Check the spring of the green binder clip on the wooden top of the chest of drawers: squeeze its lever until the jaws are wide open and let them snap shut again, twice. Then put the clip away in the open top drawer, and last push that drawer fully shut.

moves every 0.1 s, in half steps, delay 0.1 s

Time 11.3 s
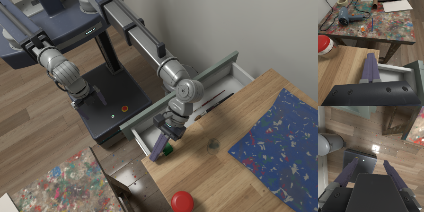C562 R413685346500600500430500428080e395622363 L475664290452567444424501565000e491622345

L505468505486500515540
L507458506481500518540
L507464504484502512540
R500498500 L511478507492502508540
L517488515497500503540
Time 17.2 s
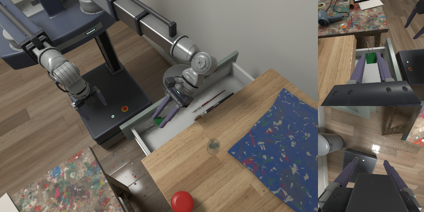C562 R413685345500600500430500428080e395622363 L478664321439566457443500582031e500622367

hold
hold
L499498498
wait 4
R500506500e502508501 L499506502e500508500
R500518500e502520501 L499518502e500520500
R500534500e502534501 L500532500e501534498
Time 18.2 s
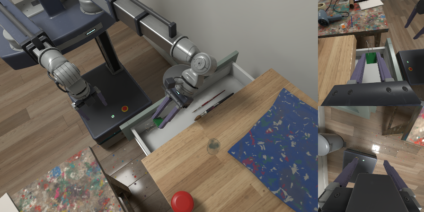C562 R414687345500600500430500428080e395624363 L478665321439566457443500582031e500624367

R500546500e500544500 L500546500e499544498
R500558500e500548500 L500558500e497548495
R499560502e500548500 L498560499e495548497
R498560501e500548500 L498556499e497548497
R498560499e500548500 L500554500e499548498
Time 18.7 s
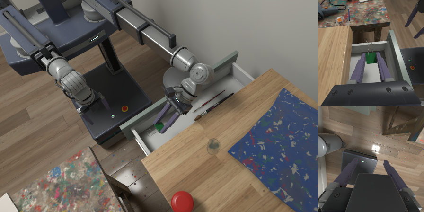C562 R414698346500600500430500428080e395636363 L478678321440567458443500582031e499636366

R500558500e502548499 L499552502e500548500
R500560500e502548501 L500552500e500548500
R500558500e502548501 L500550500e501548498
R500558500e500548500 L500552500e501548498
R500560500e502548501 L499554502e500548500
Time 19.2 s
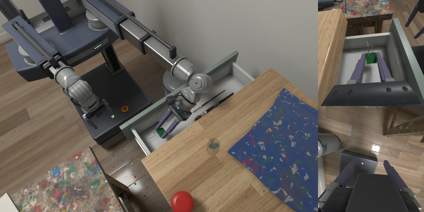C562 R414711345500600500430500428080e395648363 L478691321439567457443500582031e499648366

R499556502e500548500 L499550502e500548500
R498548499e500548500 L500542500e504548501
R500534500e500534500 L500526500e506534502
R500514500 L500510500
hold
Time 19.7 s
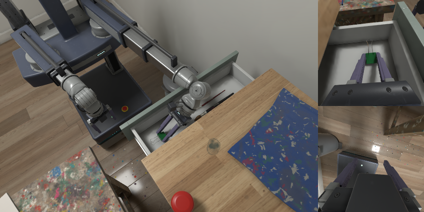C562 R414721345500600500430500428080e395658363 L478699321438566457442500582031e500658367

hold
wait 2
L500502500501500498500
L500506500503500495500
L498510499506500493500
L498512499506500493500
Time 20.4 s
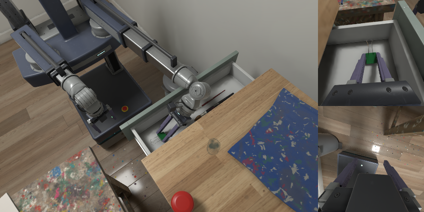C562 R414720345500600500430500428080e395658363 L478700321440568458443500582031e499658366

L500512500504500493500
L499512502504500493500
L500498500500500500500
hold
hold
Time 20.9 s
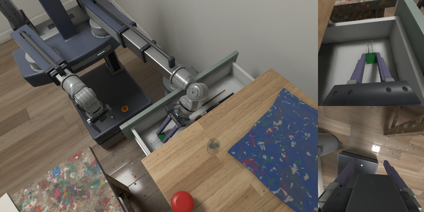C562 R414720345500600500430500428080e395658363 L478702321442570459442500582031e498658365

hold
hold
hold
L498498499500500500516
hold
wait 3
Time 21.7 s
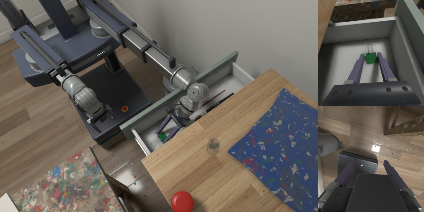C562 R414720345500600500430500428080e395658363 L478702321441570459442500582047e498658365

L499498502
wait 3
R500494500 L500494500
R500482500e500484500 L500482500e501484498
R500468500e500470500 L500468500e501470498
R500460500e500462500 L500460500e500462500
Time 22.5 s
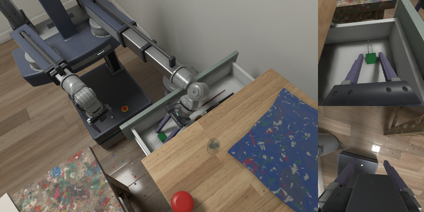C562 R414718345500600500430500428080e395655363 L478699321441570459442500582047e498655365

R500466500e500468500 L500466500e500468500
hold
hold
hold
hold
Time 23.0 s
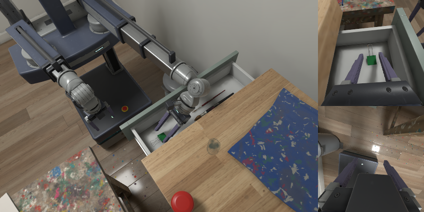C562 R414714345500600500430500428080e395651363 L478695321442570459442500582047e498651365

L500494500499500502500
L504482499495494509500
L513466499491488518500
L525442509484482529500
L531422525479478538460
L529414555479476540460
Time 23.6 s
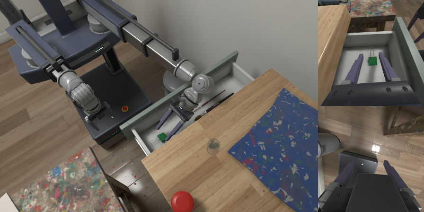C562 R414714345500600500430500428080e395651363 L482687322436557448436497576047e505651374

L523416583479476538460
L517428606482478530500
L512444619484480523460
L508462626489480511467
L506480626493478504500
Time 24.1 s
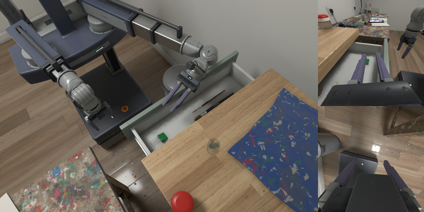C562 R414714345500600500430500428080e395651363 L487670345437531429424490564019e505651407

L509498627499474498500
L514516624505468491500
L529540615516462486500
L544558605525454484500
L560572584533452484500
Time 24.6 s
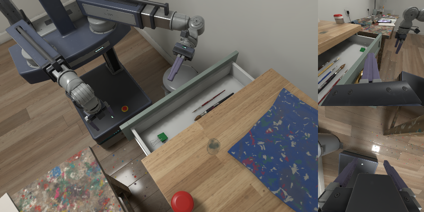C562 R414713345500600500430500428080e395651363 L492674376460537416409493540000e491651439

L570576564539450486500
R498498499 L582578543541450486500
L586570525540452488500
L578552494532464490500
R500498500 L565532472520476493500
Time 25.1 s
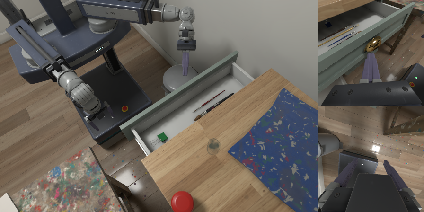C562 R413713345500600500430500428080e395651363 L510691388499564423400497498000e487651442

L551514458511488497500
L539504457504494499500
L530498456
L534498451501496498500
L540498444501488498500
